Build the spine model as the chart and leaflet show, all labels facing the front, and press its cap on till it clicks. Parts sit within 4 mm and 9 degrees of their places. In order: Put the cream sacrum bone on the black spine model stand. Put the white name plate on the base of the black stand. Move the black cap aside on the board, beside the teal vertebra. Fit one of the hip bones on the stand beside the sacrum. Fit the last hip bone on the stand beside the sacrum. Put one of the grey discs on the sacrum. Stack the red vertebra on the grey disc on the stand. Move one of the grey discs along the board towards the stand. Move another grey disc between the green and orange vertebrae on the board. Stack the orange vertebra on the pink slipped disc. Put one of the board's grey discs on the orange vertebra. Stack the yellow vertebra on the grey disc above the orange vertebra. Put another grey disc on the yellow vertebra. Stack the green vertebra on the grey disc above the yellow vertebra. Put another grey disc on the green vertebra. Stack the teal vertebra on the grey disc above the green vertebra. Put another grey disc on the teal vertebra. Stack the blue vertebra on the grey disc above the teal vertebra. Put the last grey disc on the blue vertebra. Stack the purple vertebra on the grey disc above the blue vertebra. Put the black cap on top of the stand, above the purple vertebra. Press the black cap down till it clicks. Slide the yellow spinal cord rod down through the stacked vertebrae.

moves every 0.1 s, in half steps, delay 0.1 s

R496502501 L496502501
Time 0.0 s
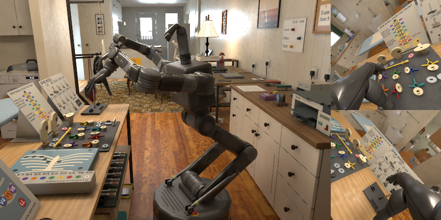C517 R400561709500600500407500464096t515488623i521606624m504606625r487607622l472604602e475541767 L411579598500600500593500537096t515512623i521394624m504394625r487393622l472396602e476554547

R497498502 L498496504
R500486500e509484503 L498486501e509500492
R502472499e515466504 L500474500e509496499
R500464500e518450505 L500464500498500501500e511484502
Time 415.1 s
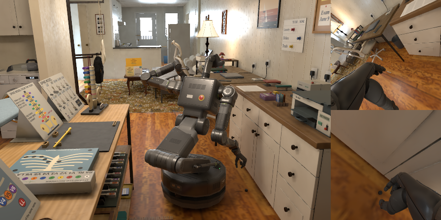C517 R653776770483599499598517508015t515526624i515568626m506543574r490540566l479539559e595684713 L544621889496600502442499418096t515512623i521394624m504394625r487393622l472396602e459601854

L498496494 B530507500
B514504500
hold
hold
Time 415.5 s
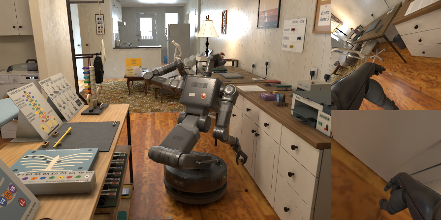C517 R656776778483599499598517508015t515526624i515568626m506543574r490540566l479539559e598684721 L547621896496600502442499418096t515512623i521394624m504394625r487393622l472396602e462601861

hold
hold
hold
hold
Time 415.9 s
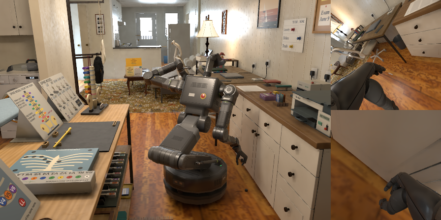C517 R655776777483599499598517508015t515526624i515568626m506543574r490540566l479539559e598684721 L547621896496600502442499418096t515512623i521394624m504394625r487393622l472396602e462601862

hold
hold
R501506494t500498500i500502500
R504516488497500499500t500493500i500506500e519502492
R509538472493500497500i500506500e546504482
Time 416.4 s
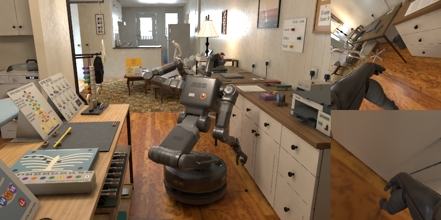C517 R656779776484599497598517508020t515522624i515571626m506544574r490540566l479539559e600684721 L547621896496600502442499418096t515512623i521394624m504394625r487393622l472396602e462601862

R512560455489498495500e567508480
R517584437484498494500e579514491
R521598429481498494500e585520510
R524594430480498492500e562524530
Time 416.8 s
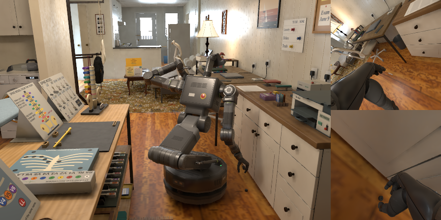C517 R659795764487598487599514508025t515519624i515574626m506544574r490540566l479539559e616687719 L547621896496600502442499418096t515512623i521394624m504394625r487393622l472396602e462601862

R521580439484498494500e534524545
R511560456489500495500e518520543
R507540471493500497500
R503520483
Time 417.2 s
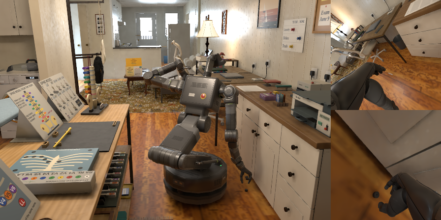C517 R663808754491597478599511507025t515519624i515574626m506544574r490540566l479539559e621691728 L547621896496600502442499418096t515512623i521394624m504394625r487393622l472396602e462601862

R502508492
hold
hold
hold
R502504499t500503500i500497500
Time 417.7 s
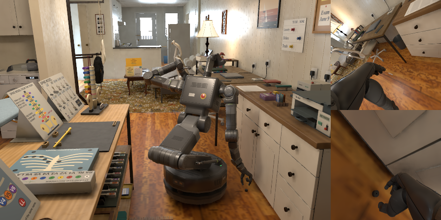C517 R663810753491597477599511507025t515519624i515574626m506544574r490540566l479539559e622692728 L547621896496600502442499418096t515512623i521394624m504394625r487393622l472396602e462601862

R503512498501502502500t501507499i501492499m500500499r500500499l500500499
R506530498505506507500t500503500i500497500m500500501r500501500l501500500
R509544499508508509500t500499500i500501500m500500501r500500501
R509540499506506505500i499504500m500500501r500500501l500500501
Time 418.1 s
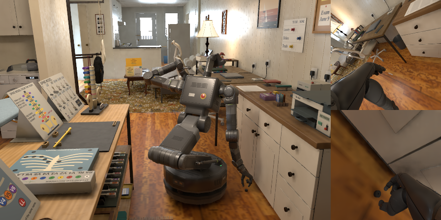C517 R664816752487597481599514504019t515523624i516570625m506543574r490540566l479539559e626694735 L547621896496600502442499418096t515512623i521394624m504394625r487393622l472396602e462601862

R504530499
R500524500
R498520501
R500514500
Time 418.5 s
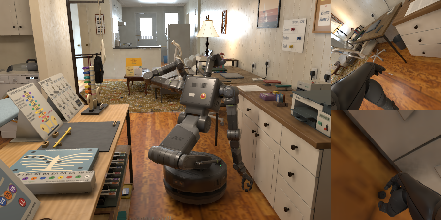C517 R664822752486597482599515504023t515521624i515573625m506543575r490540566l479539560e631696746 L547621896496600502442499418096t515512623i521394624m504394625r487393622l472396602e462601862

R500508500
hold
R497502499
Ri500502501
